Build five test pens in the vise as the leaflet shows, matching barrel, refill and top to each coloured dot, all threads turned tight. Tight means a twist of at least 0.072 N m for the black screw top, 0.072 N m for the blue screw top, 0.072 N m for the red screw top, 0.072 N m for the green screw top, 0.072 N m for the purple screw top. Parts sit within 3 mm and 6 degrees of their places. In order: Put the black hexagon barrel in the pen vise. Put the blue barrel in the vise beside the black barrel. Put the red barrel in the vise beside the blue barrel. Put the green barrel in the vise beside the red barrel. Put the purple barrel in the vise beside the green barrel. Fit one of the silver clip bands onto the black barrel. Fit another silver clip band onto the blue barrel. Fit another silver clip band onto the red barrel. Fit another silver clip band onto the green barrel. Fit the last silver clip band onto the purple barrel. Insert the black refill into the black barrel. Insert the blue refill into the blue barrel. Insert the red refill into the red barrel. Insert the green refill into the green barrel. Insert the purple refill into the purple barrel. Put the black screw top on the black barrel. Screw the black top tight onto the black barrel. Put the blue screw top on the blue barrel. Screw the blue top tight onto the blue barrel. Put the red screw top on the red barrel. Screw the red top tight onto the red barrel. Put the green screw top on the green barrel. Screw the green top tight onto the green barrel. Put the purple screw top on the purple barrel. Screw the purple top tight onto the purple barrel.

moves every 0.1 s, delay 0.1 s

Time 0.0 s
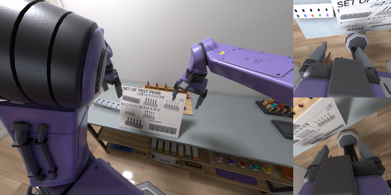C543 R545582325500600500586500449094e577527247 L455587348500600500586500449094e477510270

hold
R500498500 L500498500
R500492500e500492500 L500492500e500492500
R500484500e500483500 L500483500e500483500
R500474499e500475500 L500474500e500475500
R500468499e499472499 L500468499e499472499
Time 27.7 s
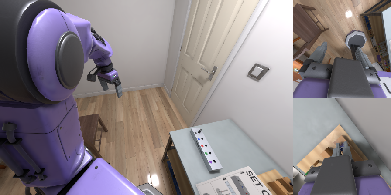C543 R697671263511594533595500469012e628586201 L455586348500600500586500449094e471507269

R500478500
R499460501e501483481
R498444501
R490437507
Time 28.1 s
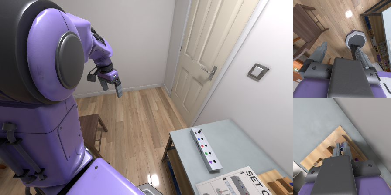C543 R697661263511594533595500469012e629582196 L455586348500600500586500449094e471507269

R478440514
R463454525
R451472532499501500500
R444488538
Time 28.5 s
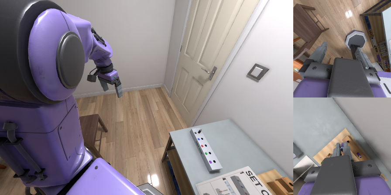C543 R688645270511594533595499469012e629575189 L455587348500600500586500449094e471507270

R440497539500502500500e501498500
R439500540
R439501540501502501500
R440501540500502501500
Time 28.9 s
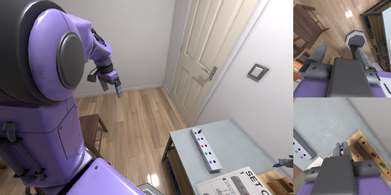C543 R668644283512594532594499467012e629574190 L455587348500600500586500449094e471507269

R440501540500502501500
R440501540500502500500
R440501540e500496531
R440501540500502500500
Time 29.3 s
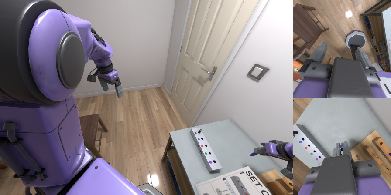C543 R648645296513594532593499464012e629571199 L455587348500600500586500449094e471507269

R440501539
R440501539
R440501539501501500500
R439501539500502500500e488495546
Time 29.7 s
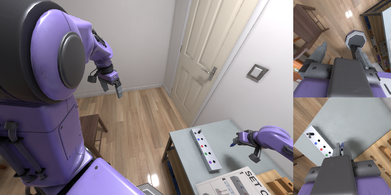C543 R628646310513594531593499463012e627570212 L455588348500600500586500449094e471507270

R439501540
R443508538500502500500
R450522534
R463533524e483513537
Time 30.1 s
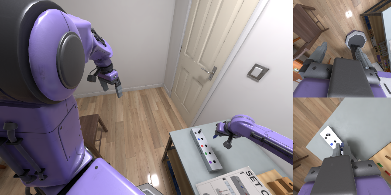C543 R609648322514594531592499461012e621568229 L455587348500600500586500449094e471507269

R479537514e489518523
R492530505e495517511
R499518500
hold
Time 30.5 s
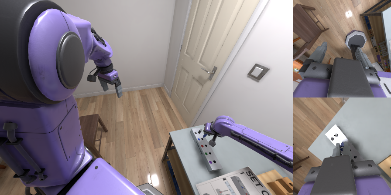C543 R603658326514594531592499461012e618573235 L455587348500600500586500449094e471507269

hold
hold
hold
R500510500
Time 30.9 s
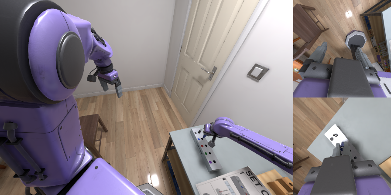C543 R603658326514594531592499461012e619573235 L455587348500600500586500449094e471507269

R500519500
R500529499
R499532500
R500530500e496518506
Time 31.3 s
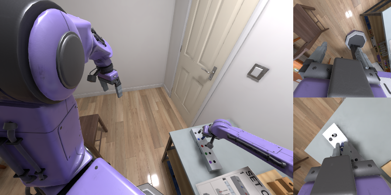C543 R603666326514594531592499461012e617577237 L455587348500600500586500449094e471507269

R500526500
R500516500
R500508500
hold
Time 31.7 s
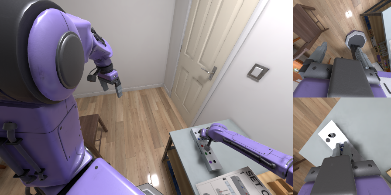C543 R603672326514594531592499461012e616580238 L455586348500600500586500449094e471507269

hold
R500502500500501500520
hold
hold
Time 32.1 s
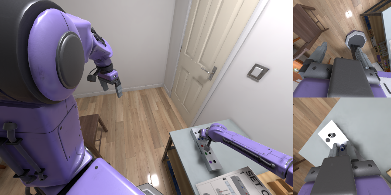C543 R603673326514594531592499460032e616581238 L455587348500600500586500449094e471507269

hold
R500497500
R500485500
R500470500
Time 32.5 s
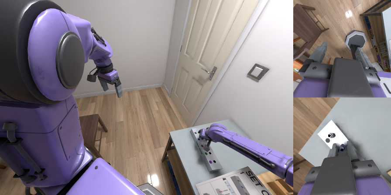C543 R603672326514594531592499460032e617580238 L455587348500600500586500449094e471507269

R500451500e507474489
R500438500e508472486
R500430500
R500428499
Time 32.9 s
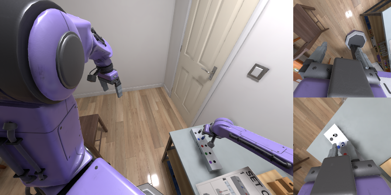C543 R603654326514594532592500460032e619571234 L455587348500600500586500449094e471507269

R504430494e505467482
R510435486499502500500e508472474
R522452471499505500500
R533471456500508500500
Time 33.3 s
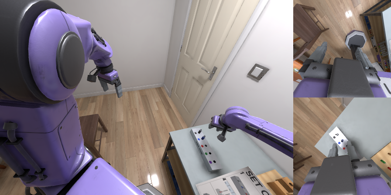C543 R606632322515594531591499458032e622561226 L455587348500600500586500449094e471507269

R542488446500510500500
R545496441500511501500e517506438
R545499441499511501500
R545501441499511500500
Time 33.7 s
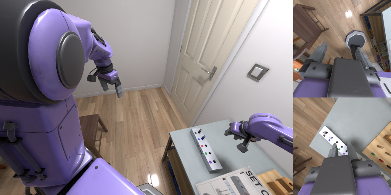C543 R619629304518594530585500448032e627562207 L455587348500600500586500449094e471507270

R545501441499511500500
R544501441499511500500
R545501440499511500500
R545501440499511500500
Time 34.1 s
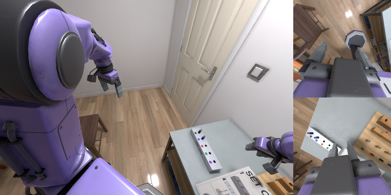C543 R634629284521594527578500438032e628567186 L455587348500600500586500449094e471507269

R545501440499510500500
R545501440499510500500
R544501441499511500500
R545501441499511500500
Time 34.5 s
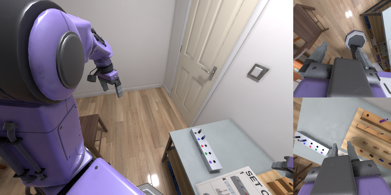C543 R649629265524594525571500429032e623576168 L455587348500600500586500449094e471507270

R545501441499511500500
R545501440499511499500e479521466
R545501440499511499500e479518470
R545501439499511499500
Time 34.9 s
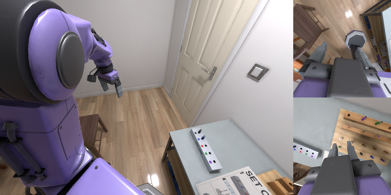C543 R664629245527594521561500421032e616583156 L455587348500600500586500449094e471507270

R546500440499511500500
R545500440500511500500
R545500441500511500500
R544500440500511500500
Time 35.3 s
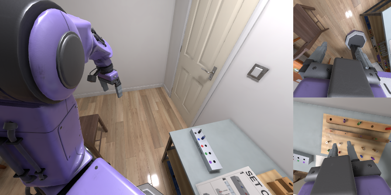C543 R679629226529594518551501414032e611588150 L455587348500600500586500449094e471507270

R544500441499511499500
R544500441499511499500
R544500441499511499500
R544500441500511500500
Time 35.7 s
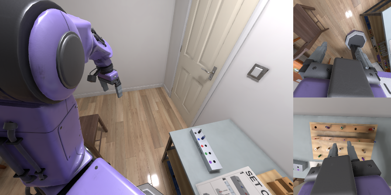C543 R694629206531594514540500408032e609589149 L455587348500600500586500449094e471507270

R544500441500511500500
R544501441500511500500
R544503441499510499500
R542509445499510499500
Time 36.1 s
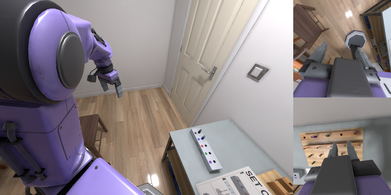C543 R708630186532594511529501404032e612587152 L455587348500600500586500449094e471507270

R532527458499508499500
R520547474e508499512
R510563488
R504567496
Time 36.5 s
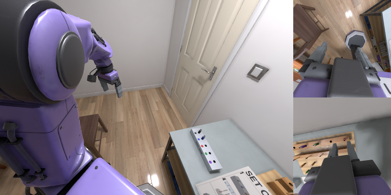C543 R717643175533594508522500402032e616585157 L455587348500600500586500449094e471507269

R502559499
R500545499
R500526499
hold
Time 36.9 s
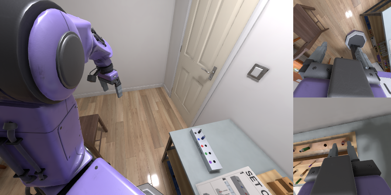C543 R717660175533594507522500402032e619584161 L455587348500600500586500449094e471507269

R500503500
hold
hold
hold
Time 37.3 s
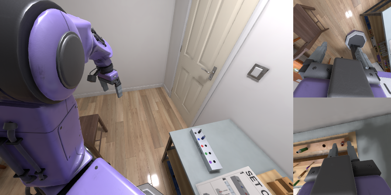C543 R717660175533594507522500402032e619583161 L455587348500600500586500449094e471507270

R500512502
R500524502
R501531500
R502529498
R502520498
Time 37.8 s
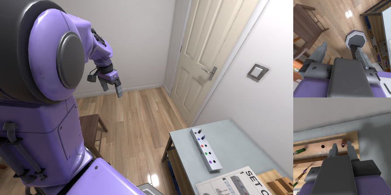C543 R717668175533594507522500402032e624580170 L455587348500600500586500449094e471507270

hold
R500503501
hold
hold
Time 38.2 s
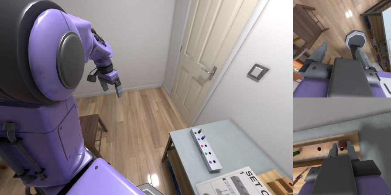C543 R717672175533594507522500402032e625580173 L455587348500600500586500449094e471507270

hold
R500500500
R500500500500500500468
hold
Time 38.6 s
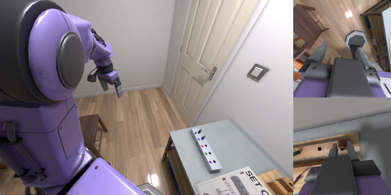C543 R717672175533594507522500402018e625580173 L455587348500600500586500449094e471507269

hold
hold
R500498500
R500486500
R499474500
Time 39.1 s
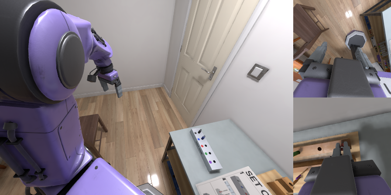C543 R717672175533594507522500402012e625580173 L455587348500600500586500449094e471507269

R498460502e480514455
R499453502e478523459
R498443502
R496434503
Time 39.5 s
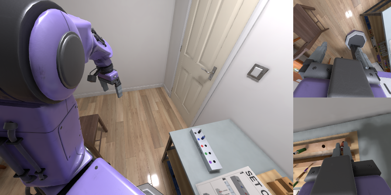C543 R717660176533594508523500403012e618585160 L455587348500600500586500449094e471507270

R488439513
R477450526499501500500
R467465539499502500500
R460481548
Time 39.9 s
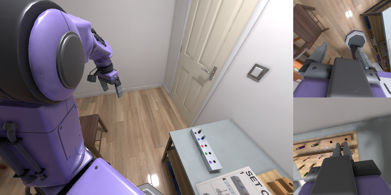C543 R712641181534594507522500402012e613588153 L455587348500600500586500449094e471507269

R457492553
R456499555501501501500
R455501555501501501500
R455501555e498501498
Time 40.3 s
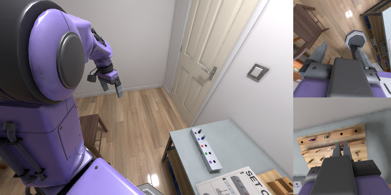C543 R699637198535594506519499402012e609589149 L455587348500600500586500449094e471507269

R454501555
R454501555500501501500
R454501555
R454502555500501501500
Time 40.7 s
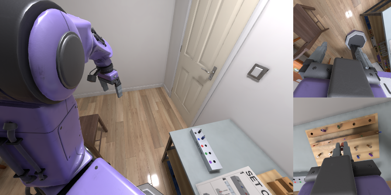C543 R684637216535594506518500402012e610588150 L455587348500600500586500449094e471507269

R454502556
R454502556500501501500
R455501555
R455501555
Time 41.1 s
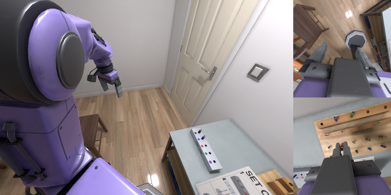C543 R669638235534594505517499401012e616583157 L455587348500600500586500449094e471507269

R455501554501501500500
R455501554
R455500554501501500500
R455500554
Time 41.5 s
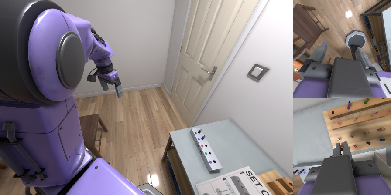C543 R654638253535594505516500401012e624576169 L455587348500600500586500449094e471507269

R455501554500501501500
R456501555
R456501555500501500500
R456500554501501500500
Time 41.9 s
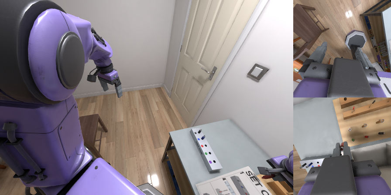C543 R639638271534594504514499401012e628567190 L455587348500600500586500449094e471507269

R455500554501501500500e497484565
R456500554
R456500554
R456500555501501500500e482492565
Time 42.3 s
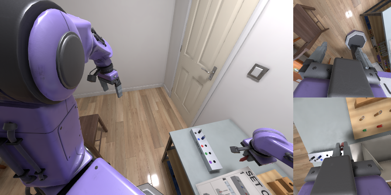C543 R625639289535594504513499401012e626562212 L455587348500600500586500449094e471507269

R456502554e478496563
R457508553501501500500e474501561
R463520546e475510553
R474538533e480520541
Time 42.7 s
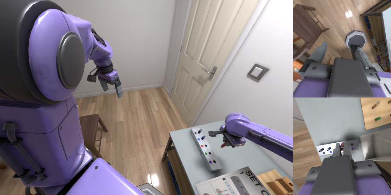C543 R610640307535594503512499401012e618562233 L455587348500600500586500449094e471507269

R486548519e487527528
R495548507e493524516
R500535502e497518508
R502519499e499511504
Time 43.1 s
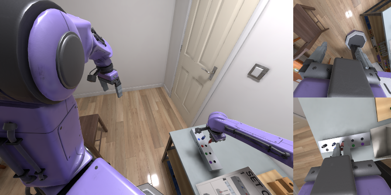C543 R604655313535594504511500401012e614569241 L455587348500600500586500449094e471507269

R501507499500500500500
hold
R501500500
hold
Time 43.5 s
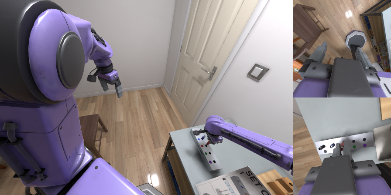C543 R605658313535594504512500401012e614570241 L455587348500600500586500449094e471507269

R501501500
R500508500
R500517500
R500527500
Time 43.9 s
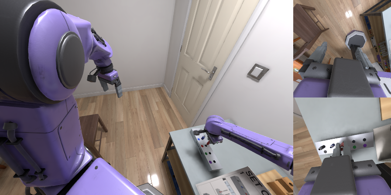C543 R605659314535594504511500401012e614571242 L455587348500600500586500449094e471507269

R499532500e497519505
R500531499
R501527500501500500500
R501518500
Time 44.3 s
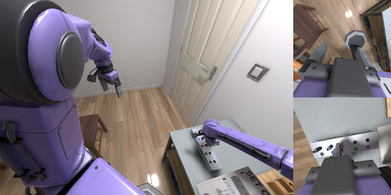C543 R605669313535594503511499401012e613577244 L455587348500600500586500449094e471507269

hold
hold
hold
hold
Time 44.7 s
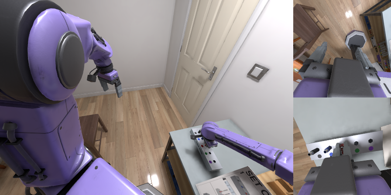C543 R605672313534594504511500401012e613578244 L455587348500600500586500449094e471507270

R501502501500500500520
hold
hold
hold
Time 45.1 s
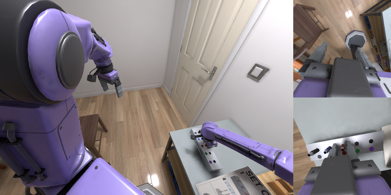C543 R605673313534594504511500401032e612578244 L455587348500600500586500449094e471507269

R500493499
R500480499
R505465496e509480488
R515455489e515475479
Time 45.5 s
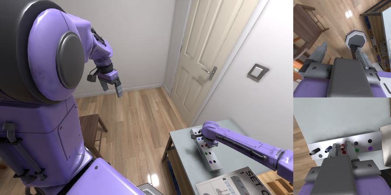C543 R605668313534594504512500401032e613575243 L455587348500600500586500449094e471507269

R528458480e522478466
R542471470500499500500e526484456
R552486463e526493451
R558496459e524500449
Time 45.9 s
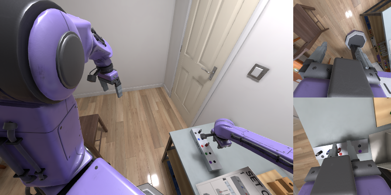C543 R617657305534594505512500401032e621569230 L455587348500600500586500449094e471507270

R559499459499499500500e520501449
R558500459499499500500e517504448
R558500459500498500500
R558499459
